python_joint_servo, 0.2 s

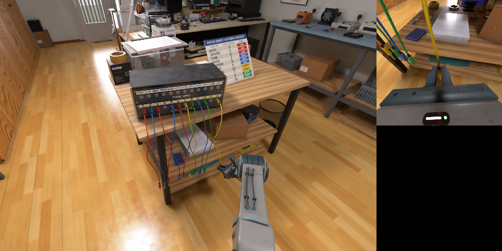R joints 28 97 -7 55 105 51 31, 714 -212 354, 74 40 -54, 51 -86 7, 13. Torso joints 293. Base. Head -11 39. Camera 8 134 1316, 76 -15 -63, -19 -98 0
arm.servo_j([0.485, 1.685, -0.127, 0.962, 1.840, 0.899, 0.535])
arm.gripper.move(0.013)
torso.move(0.293)
base.move(0.000, 0.000, 0.000)
head.move(-0.190, 0.680)

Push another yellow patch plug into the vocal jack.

arm.servo_j([0.526, 1.588, -0.183, 1.062, 1.800, 0.930, 0.364])
arm.gripper.move(0.000)
